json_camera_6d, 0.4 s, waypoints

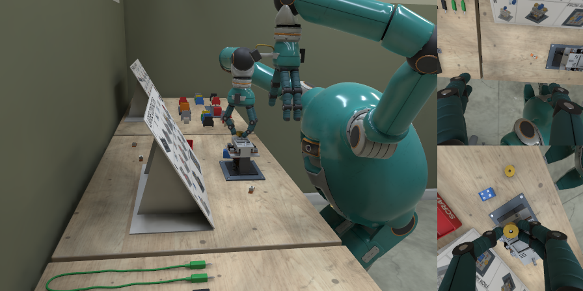R 69 -47 1151, -3 95 32, 93 15 -35, 23, tips 0 -20 145, 12 21 147, -12 21 147. L 146 -91 811, -3 95 32, -14 -32 94, 126, tips 0 75 145, 12 -74 147, -12 -74 147. Base. Camera 443, 3 -95 -32
{"right": {"position": [0.069, -0.047, 1.151], "rotation": [0.374, -0.290, 0.881, 0.927, 0.146, -0.346], "gripper": 0.023, "thumb": [0.000, -0.020, 0.145], "index": [0.012, 0.021, 0.147], "middle": [-0.012, 0.021, 0.147]}, "left": {"position": [0.146, -0.091, 0.811], "rotation": [-0.989, 0.019, -0.146, -0.145, -0.318, 0.937], "gripper": 0.126, "thumb": [0.000, 0.075, 0.145], "index": [0.012, -0.074, 0.147], "middle": [-0.012, -0.074, 0.147]}, "base": [0.000, 0.000, 0.000]}

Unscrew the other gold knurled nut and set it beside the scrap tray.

{"right": {"position": [0.070, -0.047, 1.153], "rotation": [0.955, -0.074, 0.287, 0.295, 0.320, -0.900], "gripper": 0.023, "thumb": [0.000, -0.020, 0.145], "index": [0.012, 0.020, 0.147], "middle": [-0.012, 0.021, 0.147]}, "left": {"position": [0.147, -0.091, 0.811], "rotation": [-0.989, 0.018, -0.147, -0.145, -0.318, 0.937], "gripper": 0.126, "thumb": [0.000, 0.075, 0.145], "index": [0.012, -0.074, 0.147], "middle": [-0.012, -0.074, 0.147]}, "base": [0.000, 0.000, 0.000]}
